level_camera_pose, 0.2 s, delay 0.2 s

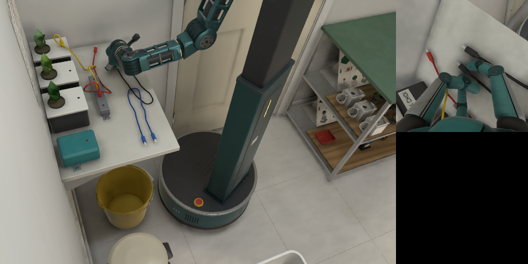R -210 1039 1125, -26 83 50, 38 56 -74, 28, tips 0 27 115, 18 10 152, -17 10 153. Base. Camera 1060, 9 79 61, 99 -12 0
R448760531474583550538556426028t500500500i500500500m500500500 B500500500

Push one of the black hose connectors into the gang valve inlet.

R448761531474583550538556426004i488494496m517491491
